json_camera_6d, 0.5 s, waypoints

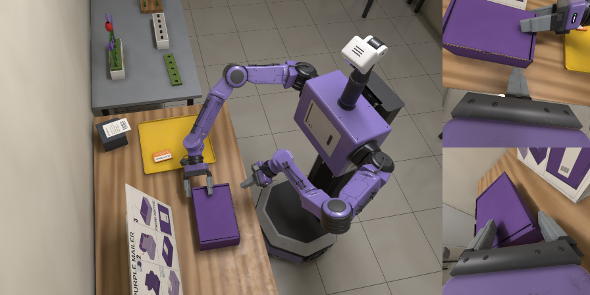R -92 191 1578, 12 99 -11, -94 15 32, 89. L 97 157 1560, -69 51 52, -20 -82 54, 0. Base. Camera 2274, 5 -56 -83
{"right": {"position": [-0.092, 0.191, 1.578], "rotation": [-0.328, -0.063, -0.943, -0.937, 0.149, 0.316], "gripper": 0.089}, "left": {"position": [0.097, 0.157, 1.560], "rotation": [-0.700, -0.267, -0.662, -0.197, -0.819, 0.539], "gripper": 0.000}, "base": [0.000, 0.000, 0.000]}

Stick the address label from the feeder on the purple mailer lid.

{"right": {"position": [-0.115, 0.137, 1.558], "rotation": [-0.305, -0.128, -0.944, -0.952, 0.036, 0.303], "gripper": 0.056}, "left": {"position": [0.096, 0.157, 1.560], "rotation": [-0.701, -0.267, -0.662, -0.197, -0.819, 0.539], "gripper": 0.000}, "base": [0.000, 0.000, 0.000]}
